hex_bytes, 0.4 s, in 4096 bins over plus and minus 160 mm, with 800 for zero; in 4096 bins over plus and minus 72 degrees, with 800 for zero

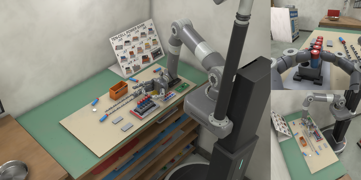R 73 1189 1394, -57 2 -82, -82 0 57, 18, tips 0 -23 158, 30 95 176, 0 19 160, -30 95 176. Base. Camera 1278, 0 63 77, 100 0 0

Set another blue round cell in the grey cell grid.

8DF81E8388017987FCE0680080080080093174D80080080080092774A800800800
